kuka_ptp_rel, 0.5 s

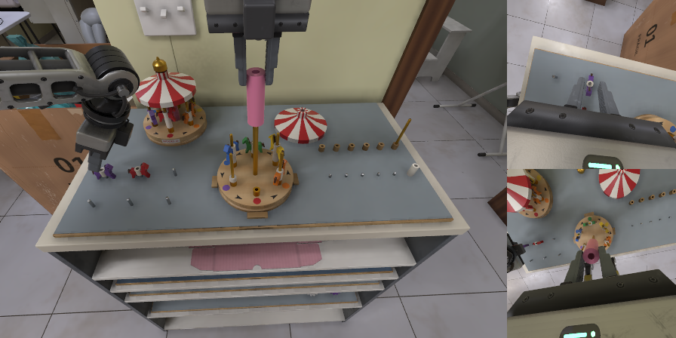R joints 119 15 -100 88 -71 86 69, 458 -15 256, 18 0 -98, 2 -100 0, 27. L joints 95 40 -109 92 -105 98 143, 479 304 68, -1 50 -87, 100 2 0, 26. Torso joints 440. Base. Head -2 48. Camera 119 -2 431, 67 -2 -74, -3 -100 0

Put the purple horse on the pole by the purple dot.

R: PTP_REL {A1 -8.28, A2 0.37, A3 -5.91, A4 6.16, A5 -8.95, A6 -9.53, A7 5.51}
R: GRIP(16.8)
L: PTP_REL {A1 -2.89, A2 -0.87, A3 -0.77, A4 -1.30, A5 -1.75, A6 -2.42, A7 0.97}
